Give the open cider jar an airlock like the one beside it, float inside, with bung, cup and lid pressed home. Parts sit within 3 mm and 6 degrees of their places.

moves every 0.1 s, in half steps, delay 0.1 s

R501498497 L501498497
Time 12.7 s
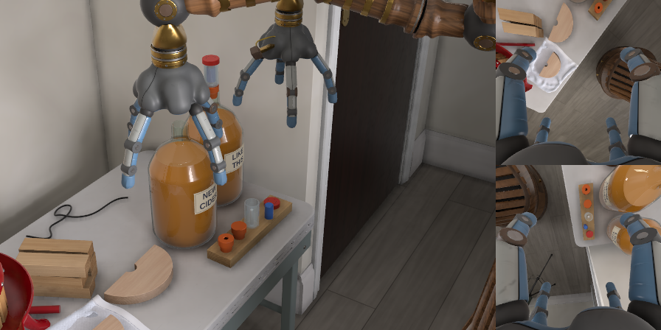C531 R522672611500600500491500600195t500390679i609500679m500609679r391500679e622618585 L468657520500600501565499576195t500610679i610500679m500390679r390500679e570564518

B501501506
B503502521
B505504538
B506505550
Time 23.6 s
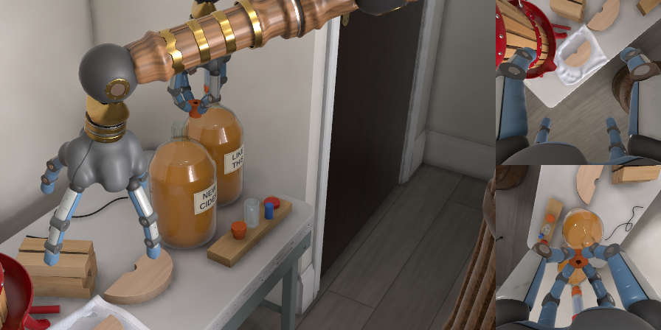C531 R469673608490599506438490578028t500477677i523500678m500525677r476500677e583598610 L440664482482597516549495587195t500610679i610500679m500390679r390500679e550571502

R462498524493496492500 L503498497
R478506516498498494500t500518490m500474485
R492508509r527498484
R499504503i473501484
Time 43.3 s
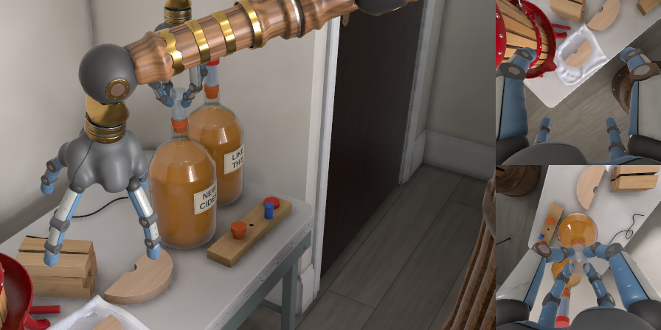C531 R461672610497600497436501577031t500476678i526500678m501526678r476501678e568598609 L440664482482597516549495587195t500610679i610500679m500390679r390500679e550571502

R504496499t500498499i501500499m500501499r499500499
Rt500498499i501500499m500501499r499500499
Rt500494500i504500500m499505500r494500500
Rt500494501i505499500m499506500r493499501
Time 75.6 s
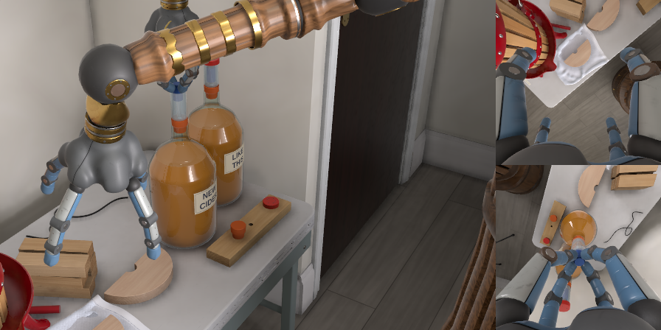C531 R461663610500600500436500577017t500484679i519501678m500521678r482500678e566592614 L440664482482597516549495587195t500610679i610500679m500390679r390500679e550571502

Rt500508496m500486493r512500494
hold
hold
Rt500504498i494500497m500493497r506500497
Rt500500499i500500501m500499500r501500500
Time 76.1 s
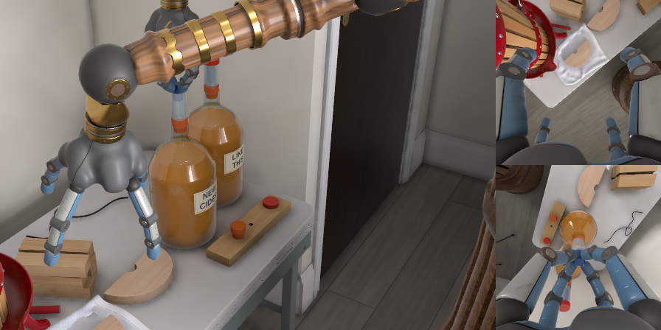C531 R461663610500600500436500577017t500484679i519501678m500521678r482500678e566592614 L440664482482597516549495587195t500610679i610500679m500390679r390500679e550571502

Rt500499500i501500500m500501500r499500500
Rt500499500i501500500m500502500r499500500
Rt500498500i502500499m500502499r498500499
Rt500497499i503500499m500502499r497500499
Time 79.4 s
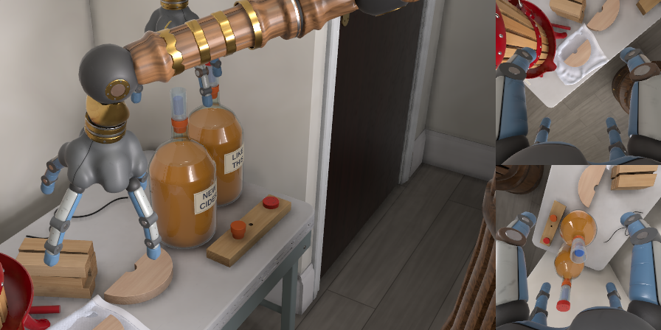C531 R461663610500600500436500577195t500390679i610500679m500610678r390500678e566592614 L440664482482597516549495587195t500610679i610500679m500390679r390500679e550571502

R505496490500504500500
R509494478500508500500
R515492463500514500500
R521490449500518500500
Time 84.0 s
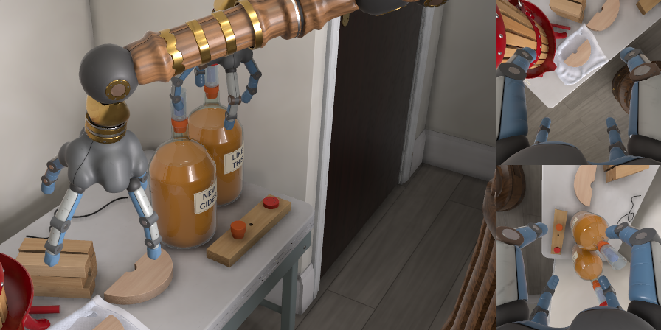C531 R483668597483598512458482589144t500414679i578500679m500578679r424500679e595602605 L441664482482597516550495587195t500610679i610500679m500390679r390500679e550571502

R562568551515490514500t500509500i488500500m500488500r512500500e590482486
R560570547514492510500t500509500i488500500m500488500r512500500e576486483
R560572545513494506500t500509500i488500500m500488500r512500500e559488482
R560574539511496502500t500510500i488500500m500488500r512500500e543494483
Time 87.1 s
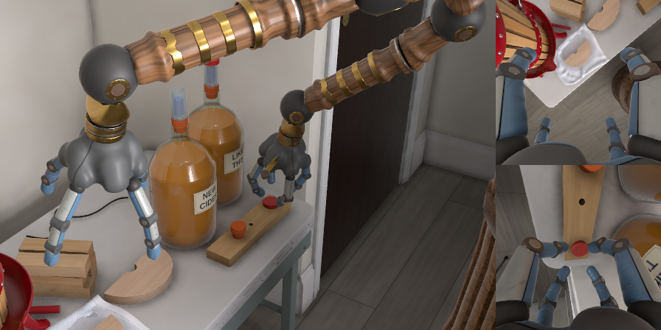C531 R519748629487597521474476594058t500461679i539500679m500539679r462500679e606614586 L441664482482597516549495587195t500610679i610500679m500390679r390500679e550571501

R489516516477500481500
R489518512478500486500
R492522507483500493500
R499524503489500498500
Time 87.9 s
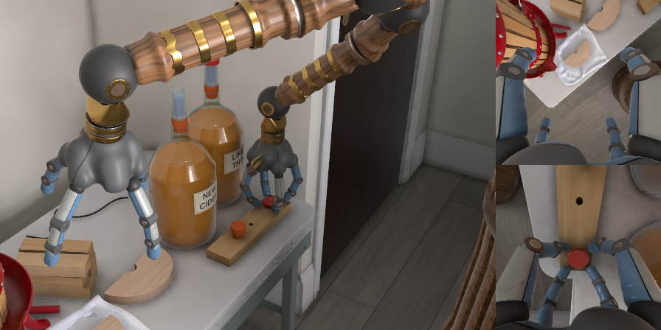C531 R516757633500600500473500596058t500461679i539500679m500539679r462500679e579613594 L441664482482597516549495587195t500610679i610500679m500390679r390500679e550571502

R504498499
hold
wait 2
Rt500506500i495500500m500495500r505500500
hold
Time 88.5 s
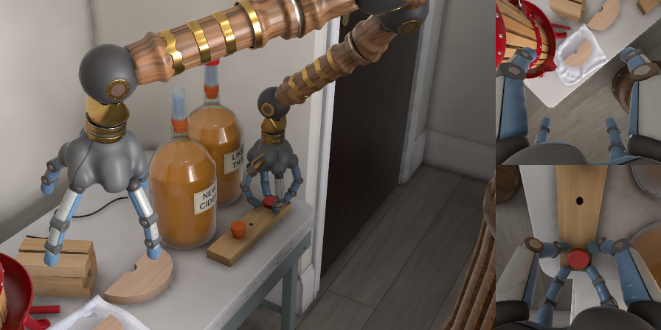C531 R516757633500600500473500596058t500461679i539500679m500538679r462500679e579613594 L441664482482597516549495587195t500610679i610500679m500390679r390500679e550571502

Rt500506500i494500500m500495500r505500500
Rt500506500i494500500m500495500r505500500
Rt500506500i495500500m500495500r505500500
Rt500506500i494500500m500495500r505500500
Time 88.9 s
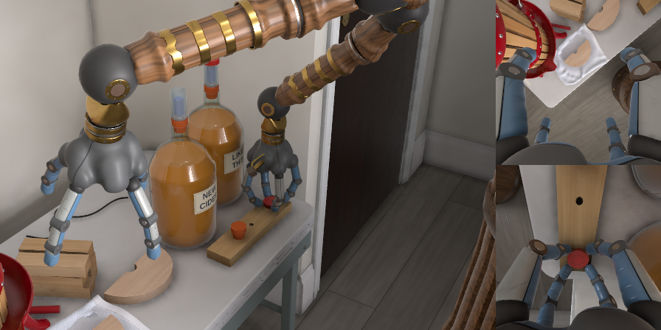C531 R516757633500600500473500596045t500468679i533500679m500533679r467500679e579613594 L441664482482597516549495587195t500610679i610500679m500390679r390500679e550571502

Rt500501500i494500500m500499500r505500500
Rt500504498i495500498m500494498r505500498
Rt500510495i487500493m500486493r513500493
Rt500515492i480500489m500478489r521500489
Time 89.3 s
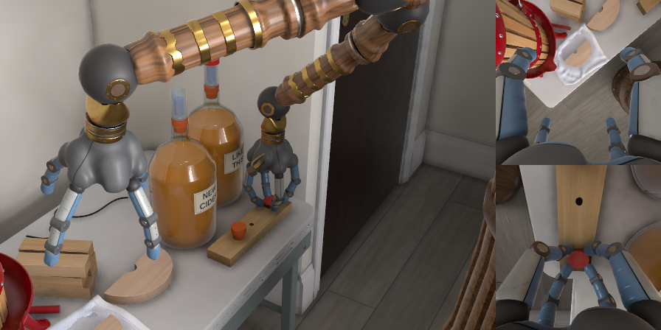C531 R516757633500600500473500596041t500471680i529500680m500531680r470500680e579613594 L441664482482597516549495587195t500610679i610500679m500390679r390500679e550571502

Rt500516492i478500488m500477488r522500488
Ri479500489m500478489
Rr521500489
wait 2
R499488498
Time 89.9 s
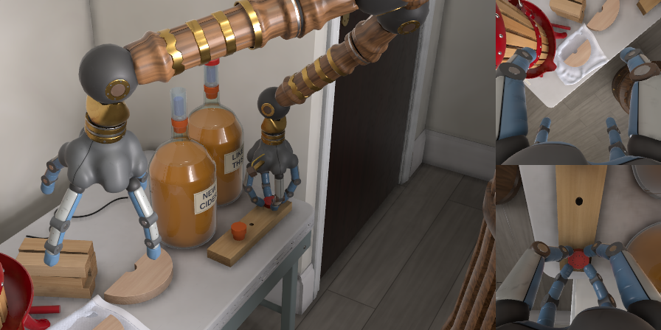C531 R516758633500600500473500596037t500473678i528500678m500530679r471500678e579613594 L441664482482597516549495587195t500610679i610500679m500390679r390500679e550571502

R499476496501498502500
R499458490504498507500e548488511
R496444482510496511500e572484514
R494432470513492514500e586482511
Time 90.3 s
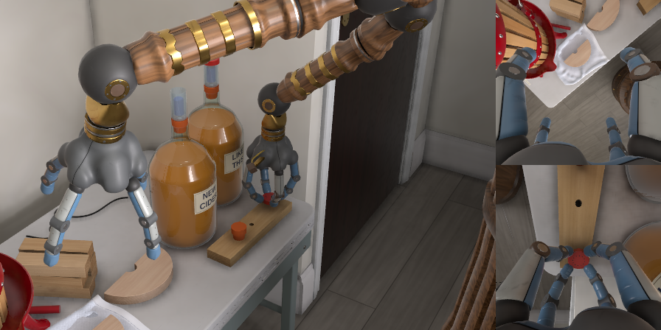C531 R515753632498600502472498596037t500473678i528500678m500530679r471500678e586611595 L440664482482597516549495587195t500610679i610500679m500390679r390500679e550571502

R490426459517490520500e594484498
R486422452520490523500e595490481
R483418449523490524500e588496466
R481414449523490519500e574500464
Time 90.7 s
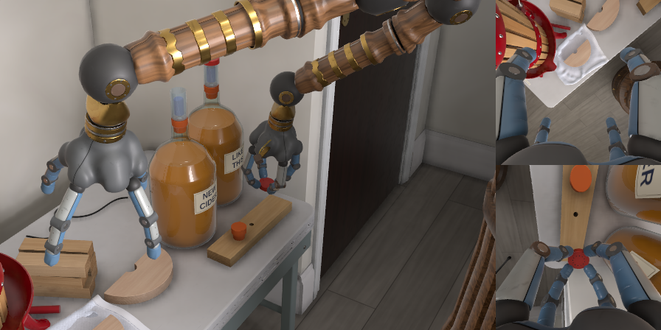C531 R513737625484598514467481592037t500473678i528500678m500530679r471500678e607608594 L441664482482597516550495587195t500610679i610500679m500390679r390500679e550571501

R478408453522492516500e559498467
R475406456518494511500e541498478
R474404460515496506500e524496490
R473402465511498501500e509496501
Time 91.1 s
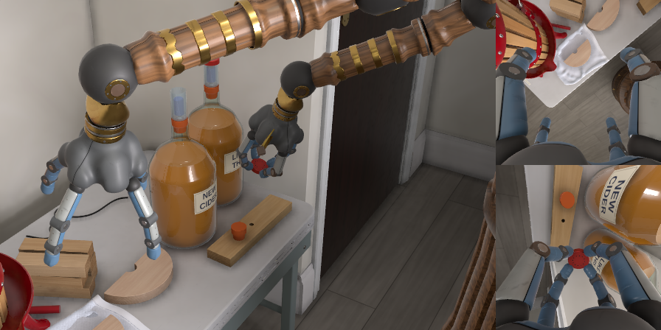C531 R507717615471591528465462586037t500473678i528500678m500530679r471500678e621607587 L441664481482597516549495587195t500610679i610500679m500390679r390500679e549571501

R472400467508498497500e496496508
R470400472505496496500e488496515
R468400475503496497500e479496520
R465400478501496496500e468496525
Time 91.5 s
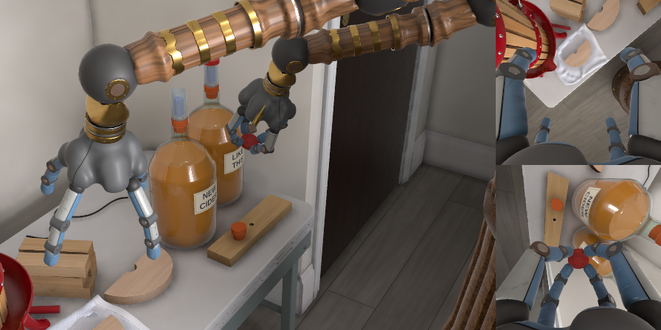C531 R501696608471590533463457582037t500473678i528500678m500530679r471500678e623606588 L440664482482597516549495587195t500610679i610500679m500390679r390500679e550571501

R463400483498494494500e458498527
R452404489495492491500e441502531
R441410495494492489500e422502537
R431422502492490488500e404500541
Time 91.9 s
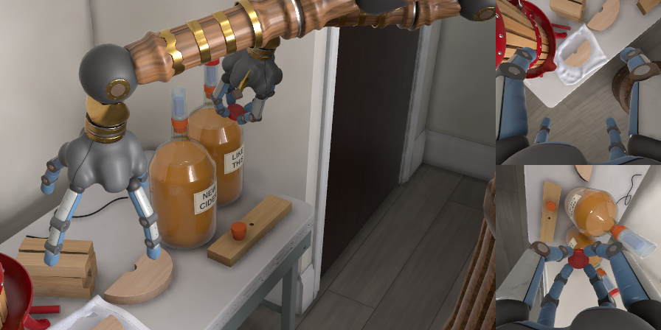C531 R493674604474592531457461581037t500473678i528500678m500530679r471500678e615605594 L441664482482597516550495587195t500610679i610500679m500390679r390500679e550571502

R423432509492488488500e396494543
R418442515490486489500e391484545
R418454519490484489500e393474545
R429474520489486493500e413474536
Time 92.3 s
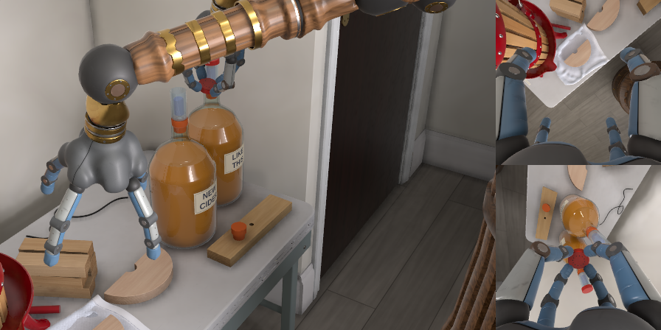C531 R476659606481596522447471580037t500473678i528500678m500530679r471500678e593604604 L440664482482597516549495587195t500610679i610500679m500390679r390500679e550571502

R448494520490488497500e443480524
R470508517494490500500
R489514512
R499510504499498503500
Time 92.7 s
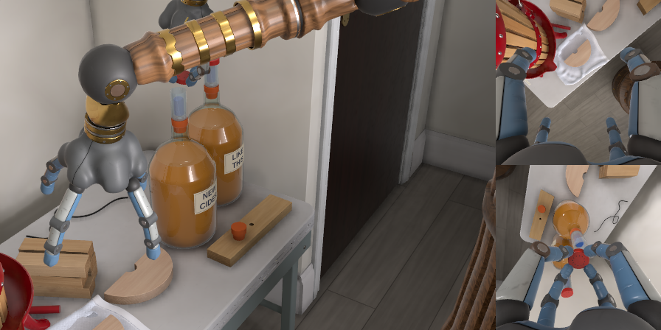C531 R464658610484598513438480576037t500473678i528500678m500530679r471500678e579599609 L440664482482597516549495587195t500610679i610500679m500390679r390500679e550571502

hold
hold
hold
hold
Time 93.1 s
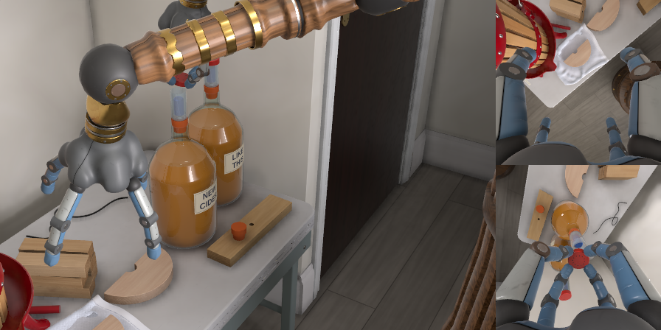C531 R463659611483598512438480576037t500473678i528500678m500530679r471500678e579599609 L441664482482597516549495587195t500610679i610500679m500390679r390500679e550571502

hold
hold
R500506487
R499514477
R496514482499500498500
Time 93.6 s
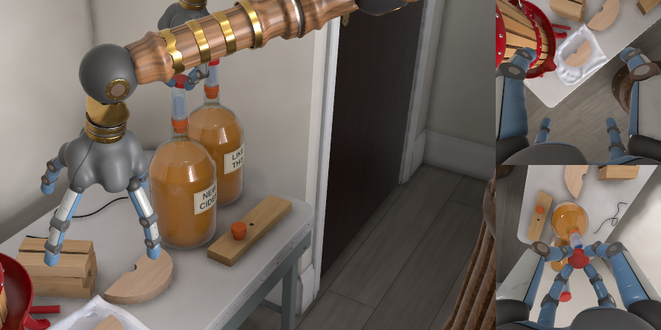C531 R463660610483598512438480576037t500473678i528500678m500530679r471500678e579600609 L441664482482597516549495587195t500610679i610500679m500390679r390500679e550571502

R496512495497500497500
R497508503496500495500
R497504503496500495500
R496500501496500495500t500514493i479499489r521501489
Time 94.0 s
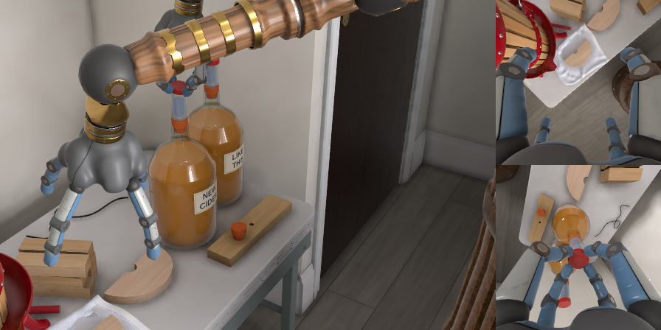C531 R462663609486598510437483576037t500473678i528500678m500530679r471500678e577600608 L440664482482597516549495587195t500610679i610500679m500390679r390500679e550571502

R496498501496500495500
R498498501496500495500
R500498500496500493500
R501500502495500491500
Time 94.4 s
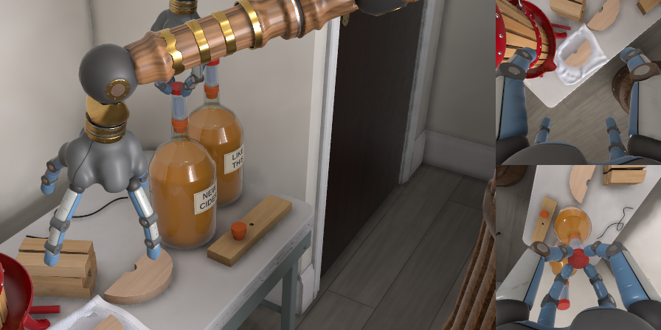C531 R461664609490599506436489576037t500473678i528500678m500530679r471500678e573599609 L441664482482597516550495587195t500610679i610500679m500390679r390500679e550571502

R498502501495500491500
R500502500495500491500
R500502500493500492500
R502500499496500495500
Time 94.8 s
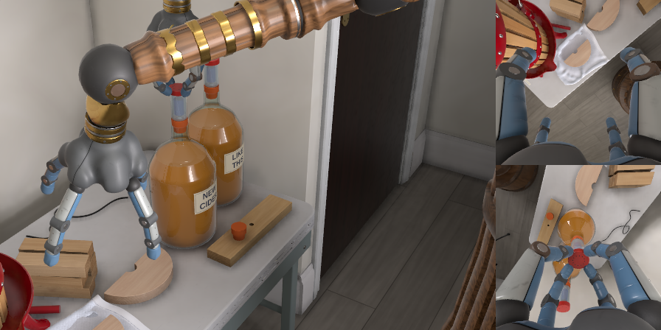C531 R461665610497600502436497577037t500473678i528500678m500530679r471500678e568597610 L440664482482597516549495587195t500610679i610500679m500390679r390500679e550571502

hold
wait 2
R501498497
hold
hold
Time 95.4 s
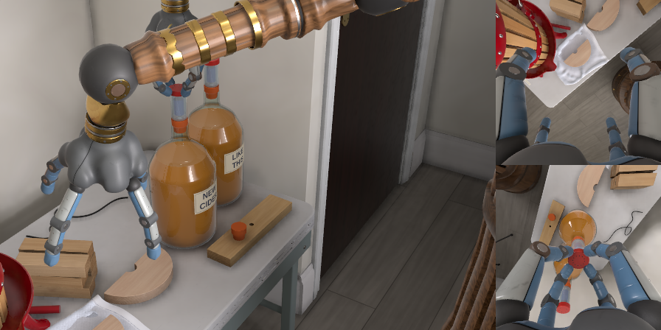C531 R461665610499600501436498577037t500473678i528500678m500530679r471500678e566597611 L441664482482597516549495587195t500610679i610500679m500390679r390500679e550571502

hold
R504500499
R502502499499500498500t500511495i484500492m500483492r516500492
Rt500504499i494500498m500494498r506500498
Rt500499500i501500500m500501500r499500500
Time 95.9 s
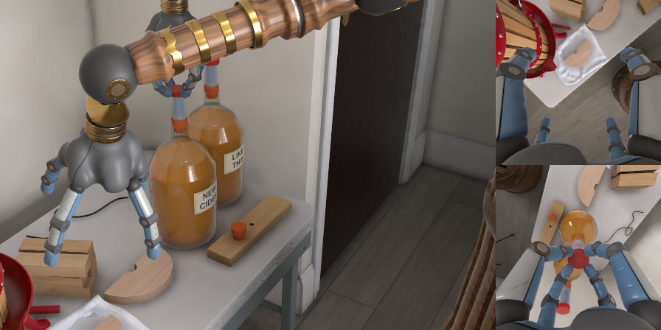C531 R461665610499600501436499577038t500472679i528500679m500530679r471500678e566596611 L441664482482597516549495587195t500610679i610500679m500390679r390500679e550571502

Rt500499500i501500500m500501500r499500500
Rt500498499i502500499m500502499r499500499
Rt500498499i502500499m500502499r498500499
Rt500497500i503500500m500503500r497500500
hold
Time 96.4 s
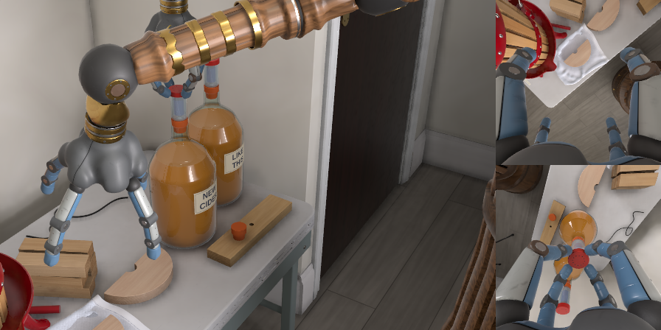C531 R460665610500600501436499577043t500470678i531500678m500532678r469500678e566596611 L441664482482597516549495587195t500610679i610500679m500390679r390500679e550571502

Rt500498500i502500500m500501500
Rt500498500
Ri501500500
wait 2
R503488497
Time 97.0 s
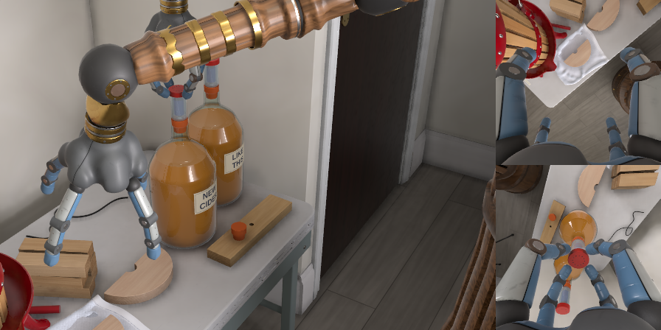C531 R460665610500600501436499577048t500466679i534500678m500534678r466500678e566596611 L441664482482597516549495587195t500610679i610500679m500390679r390500679e550571502

R503478497t500502500i498500500m500498500r502500500
R502478499t500508500i493500500m500493500r508500500
R503484501497500499500t500512500i489500500m500489500r511500500
Rt500512500i489500500m500489500r512500500
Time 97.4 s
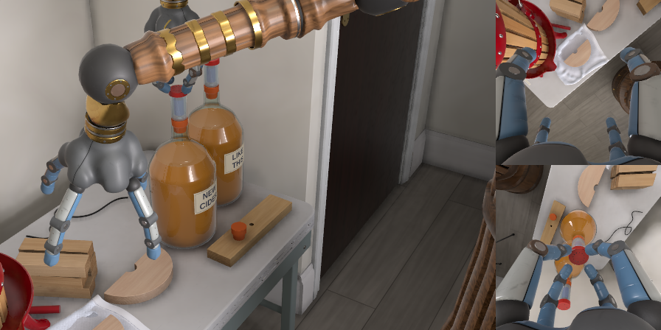C531 R461662610500600500436499577040t500471679i530500679m500530679r470500679e566596611 L441664482482597516549495587195t500610679i610500679m500390679r390500679e550571502

R502496499500500500500t500510500i488500500m500488500r511500500
Rt500503498i496500498m500496498r504500498
Rt500508496i489500494m500489494r511500494
Rt500502500i497500500m500497500r503500500
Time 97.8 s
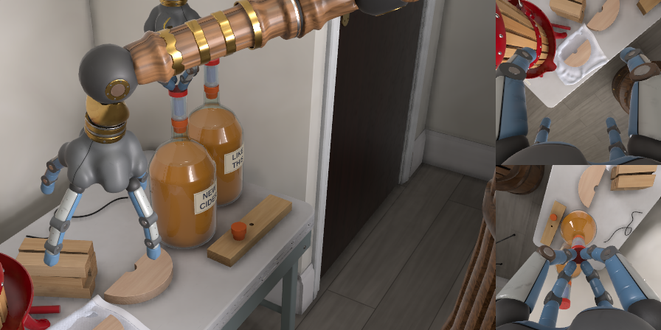C531 R461662610500600500436500577018t500482678i519500678m500519678r481500678e565595612 L440664482482597516549495587195t500610679i610500679m500390679r390500679e550571502

Rt500503499i494500498m500495498r505500498
Rt500506497i490500495m500490495r510500495
Rt500499502i502500502m500502502r498500502
Rt500499501i501500501m500501501r499500501
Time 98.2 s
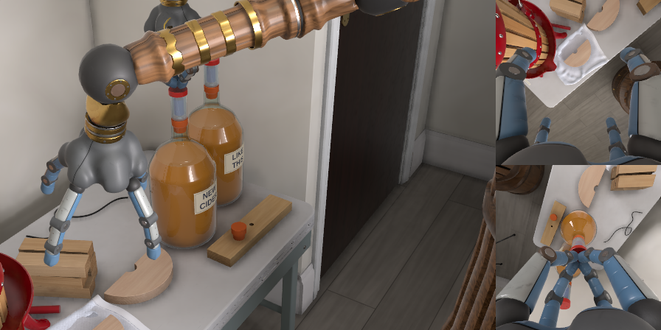C531 R461662610500600500436500577005t500487676i511500675m500512675r489500675e565595612 L441664482482597516549495587195t500610679i610500679m500390679r390500679e550571502

Rm500502501r498500501
Rt500500501i501500501m500502501r499500501
Rt500505498i494500497m500494497r506500497
R501498497t500510494i486500492m500486492r514500492
R501502497t500499500i502500501m500502501r498500501
R502508499t500496502i505500503m500505503r495500503
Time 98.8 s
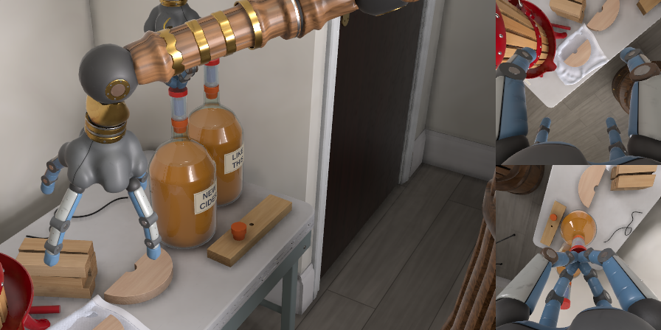C531 R461662610500600500436500577004t500488676i511500675m500511675r489500675e565595612 L441664482482597516549495587195t500610679i610500679m500390679r390500679e550571502

R504514499
R503516497m500502502r497500502
R503522497t500497502i503500502r497500502
R501526497i504500502m500502502
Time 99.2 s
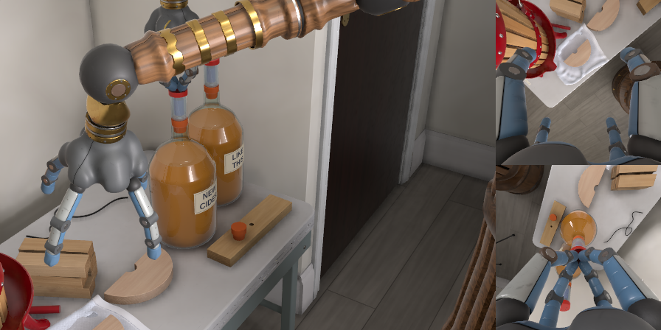C531 R461663610500600500436500577009t500486677i514500677m500515677r486500677e565595611 L441664481482597516550495587195t500610679i610500679m500390679r390500679e550571502

Rt500496502r496500502
Rt500495503i505500503m500503503r495500503
hold
Ri506501503r494500503
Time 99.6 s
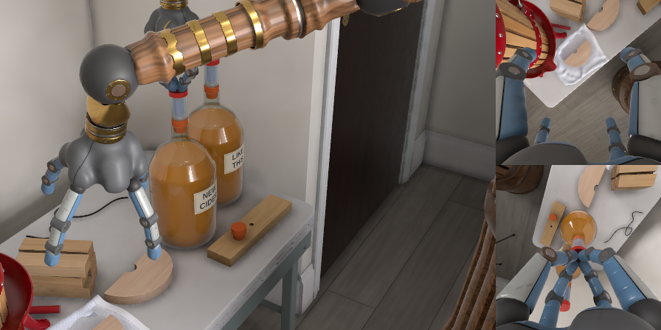C531 R461663610500600500436500577009t500486677i514499677m500514678r486500677e565595611 L441664481482597516550495587195t500610679i610500679m500390679r390500679e550571501

Rt500495503i506501503m500505503
Rt500494504i507501504r493501504
Rm499506504
R503524497t500490504i511501504m499510504r489501504
R503516497t500483504i518501504m499517504r482501504
R503504497t500475503i526501503m499525503r474501503
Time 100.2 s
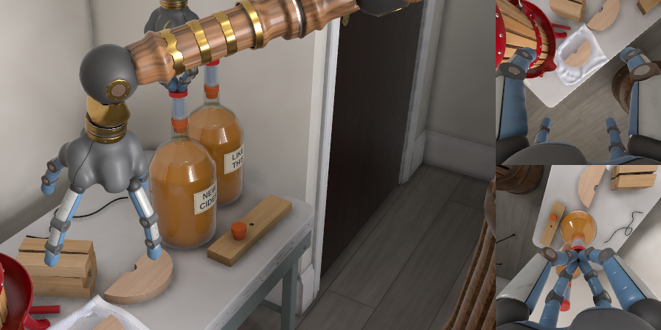C531 R461663610500600500436500577009t500486678i514500678m500514678r486500678e565595611 L441664481482597516550495587195t500610679i610500679m500390679r390500679e550571501

R503486497t500467503i533501502m500533502r467501502
R503472495501500502500t500476500i535501500m500536500r465500500
R502462482503502509500t500494498i511500499m500514499r489500499
R505466465507504515500t500504498i498499499m500499499r502499499
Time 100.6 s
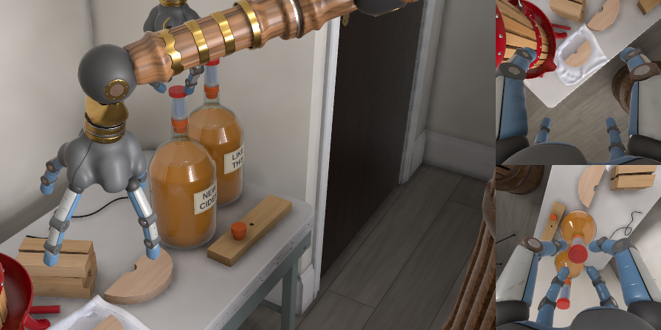C531 R460661610500600500436500577072t500453681i546501680m500545680r454501680e565595612 L440664482482597515549495587195t500610679i610500679m500390679r390500679e550571502

R504476448510506522500i491499500m500491500r509499500
R504480442512506528500
R509478444514504529500t500501500r503500500
R518470458515504526500
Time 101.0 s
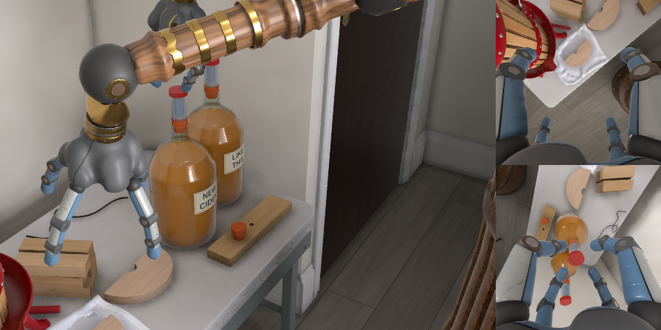C531 R460655601484598507440484579067t500457679i544500679m500544679r456500679e574601608 L441664481482597516549495587195t500610679i610500679m500390679r390500679e550571502

R530458482516500522500
R542448505517498518500
R546448523514496510500
R542454526511496502500e541474520
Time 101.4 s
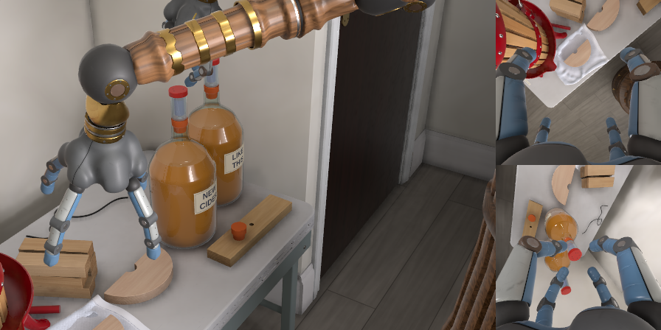C531 R465646597467592519445464576065t500458679i543500679m500542679r457500679e588604604 L440664482482597516550495587195t500610679i610500679m500390679r390500679e550571502

R530468521508496499500e523476519
R518482515e513484513
R508490506502498499500
hold
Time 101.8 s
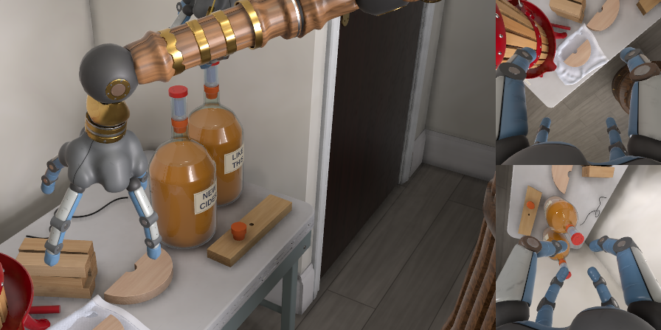C531 R472639602465590524444459572065t500458679i543500679m500542679r457500679e595600607 L441664482482597516550495587195t500610679i610500679m500390679r390500679e550571501

hold
hold
hold
hold
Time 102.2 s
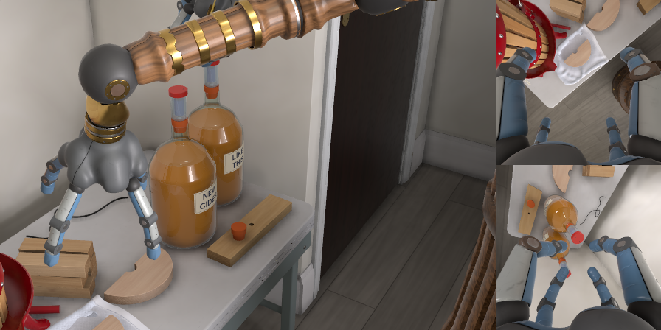C531 R472638602465590524443459571065t500458679i543500679m500542679r457500679e596599607 L440664482482597516549495587195t500610679i610500679m500390679r390500679e550571502

hold
hold
hold
hold
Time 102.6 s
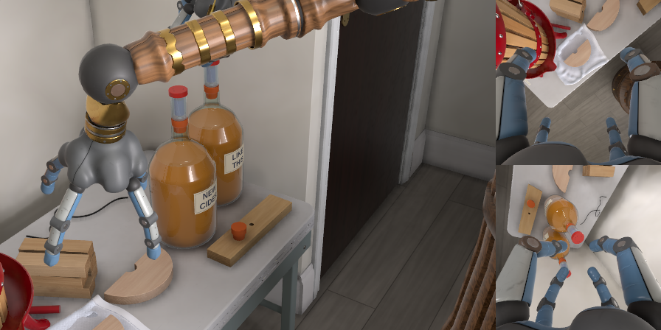C531 R472638602465590524443459571065t500458679i543500679m500542679r457500679e596599607 L441664482482597516550495587195t500610679i610500679m500390679r390500679e550571502

done
